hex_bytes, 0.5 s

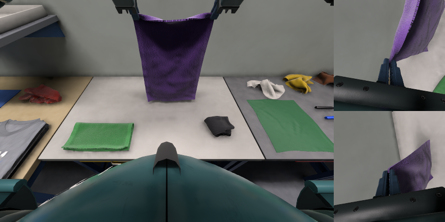R 151 88 475, 1 73 68, -1 68 -73, 4. L -99 88 474, 1 73 68, 0 68 -73, 5. Base. Head 0 50. Camera 1309, 0 77 64, 100 0 0

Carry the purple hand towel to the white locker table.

823A5F7A77397F27ECFFF7D7A507BA7427F37EEEFF800800800800800
